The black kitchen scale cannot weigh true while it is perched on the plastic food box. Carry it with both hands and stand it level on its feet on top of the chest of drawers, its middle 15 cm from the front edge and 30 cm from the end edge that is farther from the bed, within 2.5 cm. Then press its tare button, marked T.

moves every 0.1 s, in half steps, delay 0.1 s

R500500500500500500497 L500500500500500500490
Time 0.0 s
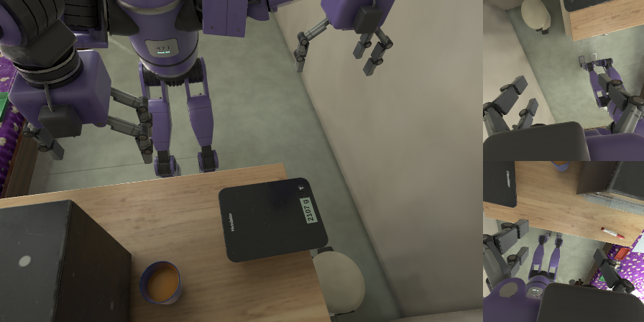C558 R447597317500600500401500483128e369550347 L550592369500600500401500483128e582570436

R506504498 L498506498500500502500
R516510497498500498490 L494516498498500504470
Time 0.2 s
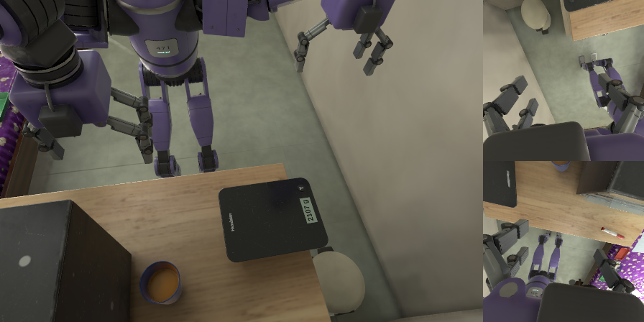C558 R447597317500600500401500483128e369550347 L550592369500600500401500483128e582570436

R530520495496500494500 L492534492498500508500
R546530492494502492482 L489548481497500512460
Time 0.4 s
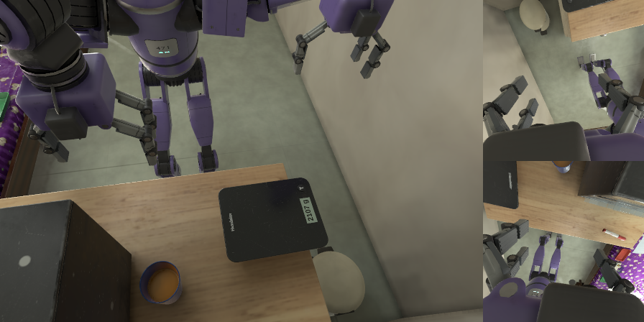C558 R449598316501600499401501483127e370550346 L549595369498600499401498483128e583572435

R563542489493502490500 L488562465495500514460e508534496
R577550488491502488493 L486570451493500516460e506526500
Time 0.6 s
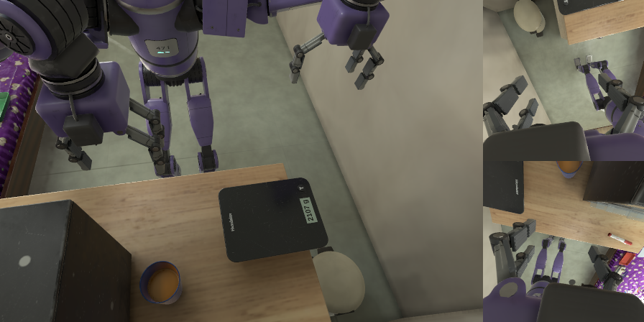C558 R455602315505600497401504484110e372551345 L547600366493600498402493483128e585578434

R573548490491500488500 L489564447495500516460e502508498
R561540491493500490500 L492548450495500514460e496482500
